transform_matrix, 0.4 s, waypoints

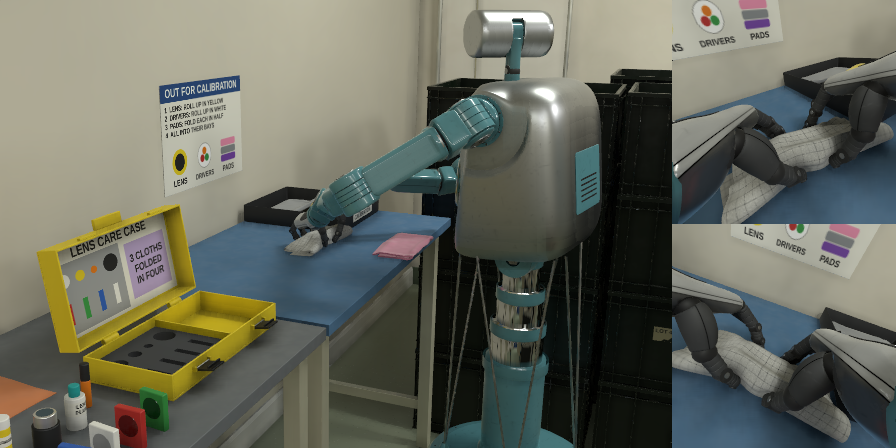R 569 87 838, 3 41 -91, 100 7 7, 56, tips 16 15 126, 21 85 129, 4 88 125. L 565 147 838, 10 -54 -84, -99 -6 -8, 55, tips 17 -16 126, 21 -81 126, 4 -92 125. Base. Camera -713 1868 1462, 55 -79 -26, -82 -57 1
right matrix: -0.088 0.996 0.034 0.569 0.908 0.067 0.414 0.087 0.409 0.067 -0.910 0.838; gripper: 0.056; thumb: 0.016 0.015 0.126; index: 0.021 0.085 0.129; middle: 0.004 0.088 0.125
left matrix: 0.010 -0.995 0.103 0.565 -0.841 -0.064 -0.538 0.147 0.541 -0.082 -0.837 0.838; gripper: 0.055; thumb: 0.017 -0.016 0.126; index: 0.021 -0.081 0.126; middle: 0.004 -0.092 0.125
base: 0.000 0.000 0.000

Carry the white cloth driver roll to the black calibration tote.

right matrix: -0.093 0.995 0.045 0.569 0.909 0.067 0.412 0.088 0.406 0.079 -0.910 0.836; gripper: 0.030; thumb: 0.017 0.032 0.121; index: 0.021 0.075 0.125; middle: 0.004 0.075 0.124
left matrix: 0.000 -0.993 0.119 0.565 -0.841 -0.065 -0.538 0.147 0.542 -0.100 -0.835 0.836; gripper: 0.028; thumb: 0.016 -0.028 0.122; index: 0.021 -0.067 0.124; middle: 0.004 -0.077 0.124
